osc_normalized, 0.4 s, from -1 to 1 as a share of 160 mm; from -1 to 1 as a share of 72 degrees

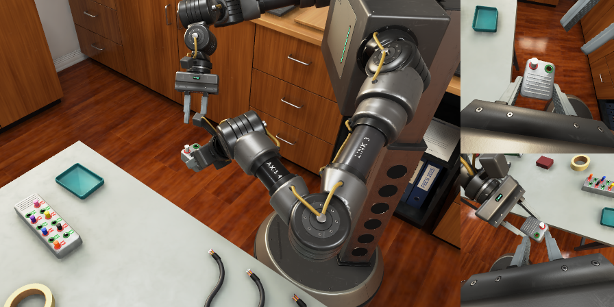R 507 161 218, 5 67 -74, 100 -7 0, 30. L 488 229 142, 44 -47 -77, -73 -68 0, 58. Camera 417 975 864, -1 -73 -68, -100 -2 3

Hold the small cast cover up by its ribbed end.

[0.007, 0.040, -0.038, -0.018, 0.007, -0.008, 0.46, -0.050, -0.045, 0.003, 0.001, 0.000, -0.024, 0.12]
